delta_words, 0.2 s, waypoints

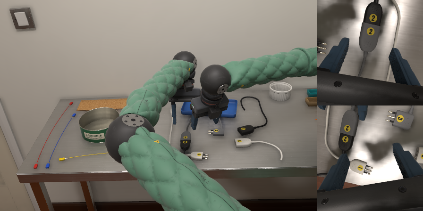R 100 655 928, -12 94 32, 94 0 34, 71. L 37 696 1004, -6 91 -40, -99 0 14, 66. Camera 1564, -5 53 85, 100 9 0

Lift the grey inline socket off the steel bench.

R right 0 L right 1 down 43 near 12 tipaway 0 close 16
